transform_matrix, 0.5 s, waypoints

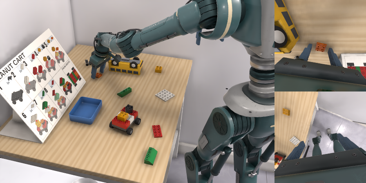R 352 14 214, 0 0 -100, 0 -100 0, 110. L 539 505 16, 20 16 -97, -63 78 0, 55. Base. Camera -734 713 840, 77 -25 -59, -31 -95 1
right matrix: 1.000 0.000 0.001 0.352 0.000 -1.000 0.000 0.014 0.001 0.000 -1.000 0.214; gripper: 0.110
left matrix: -0.750 -0.629 0.202 0.539 -0.608 0.777 0.164 0.505 -0.260 0.000 -0.965 0.016; gripper: 0.055
base: 0.000 0.000 0.000

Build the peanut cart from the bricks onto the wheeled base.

left matrix: -0.750 -0.629 0.203 0.539 -0.608 0.777 0.164 0.505 -0.261 0.000 -0.965 0.016; gripper: 0.018
